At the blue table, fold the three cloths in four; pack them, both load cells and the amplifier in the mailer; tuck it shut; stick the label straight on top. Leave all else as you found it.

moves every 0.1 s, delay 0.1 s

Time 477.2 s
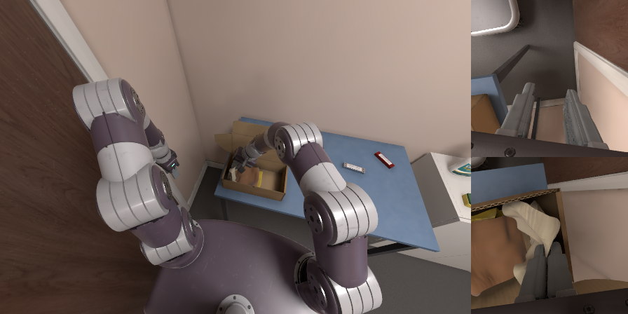C555 R498687366455588513414453521006e535581316 L431672346500600500417500555037e445554314

R513514495500500503500
R514514496500500502500
R514513495500500502500
R514513495500500502500
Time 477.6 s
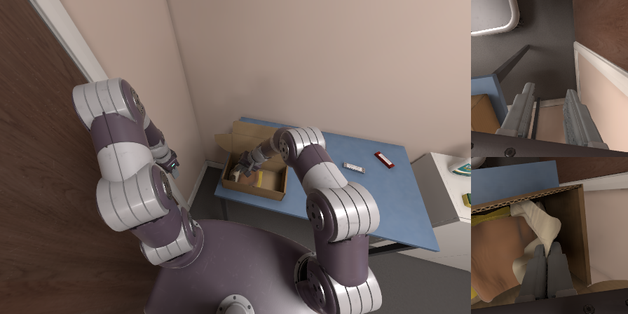C555 R503693365452587513416450521006e539586317 L431672346500600500417500555037e445554314

R513512495
R514513495501500502500
R514513496
R514512496501500502490
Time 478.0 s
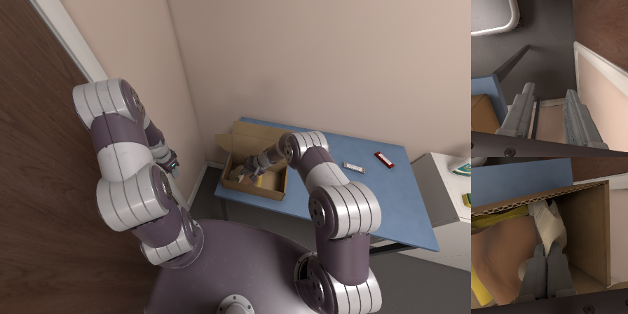C555 R509698363449585513417448521006e543591318 L431672346500600500417500555037e445554314

R514512495500500502500
R515511495500500502500
R515512494501500502500
R515511495501500502500
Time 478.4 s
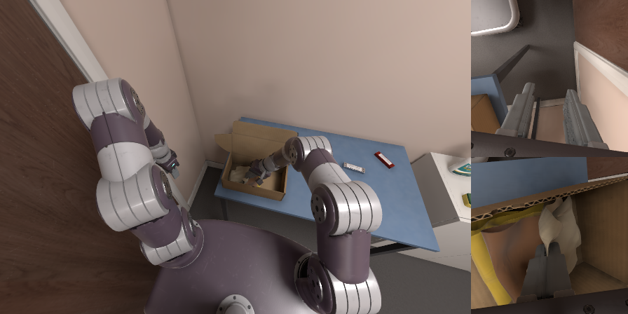C555 R515704362447584513419445520004e548596318 L431672346500600500417500555037e444554314

R516510495501500502500
R517508495
R516507495500501501500
R510504496500501501500
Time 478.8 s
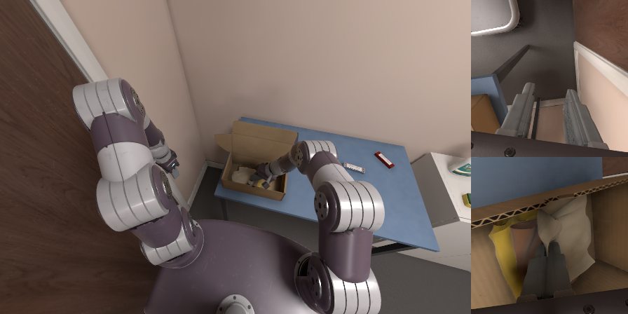C555 R521708360445582514420443520004e553600318 L431672346500600500417500555037e444554314

hold
R501499499
hold
R500499499500500500510
R501500499500500500508
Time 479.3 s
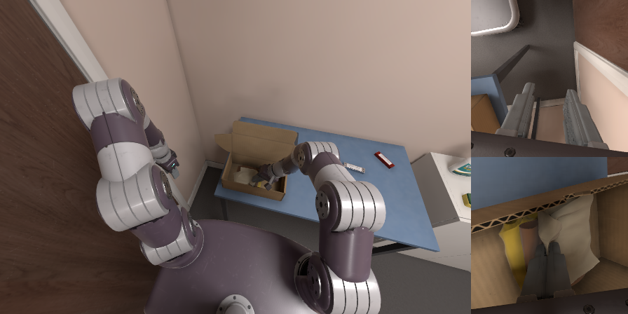C555 R523709360445582514421443520004e555601318 L431672346500600500417500555037e444554314

R502500498500500500510
R504498498
R504495498500500500512
R506492498500500499500
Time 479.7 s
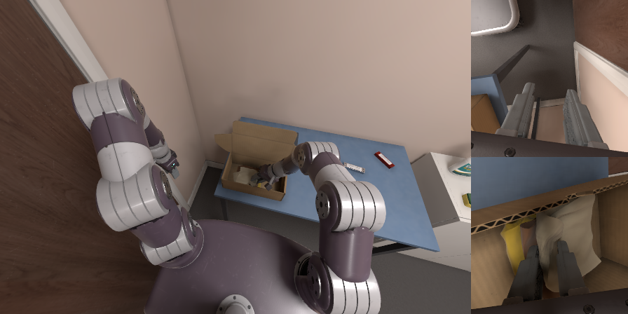C555 R524709359445582514420443521022e555601318 L431672346500600500417500555037e444554314

R509489497499500496500
R511485497498499493500
R511481496498499490506
R509472495497500486500
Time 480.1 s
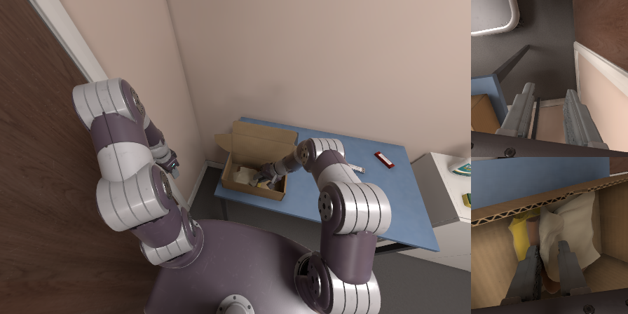C555 R527705359449585513418447521024e556595317 L431672346500600500417500555037e444554314

R506464495496500484508
R505459493496500484500
R505459492496500484508
R505459491495499485500
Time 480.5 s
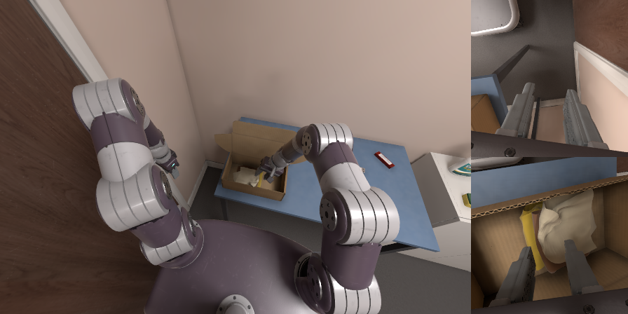C555 R530691357468594509409466523038e551578315 L431672346500600500417500555037e444554314

R505460490495499485510
R508466487493499486500
R510472485491500487500
R509483490493500491500
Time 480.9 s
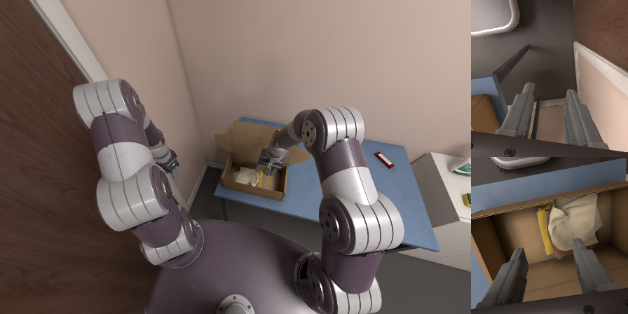C555 R532676353488599502404487524056e545564309 L431672346500600500417500555037e444554314

hold
hold
hold
R485503502501500501500
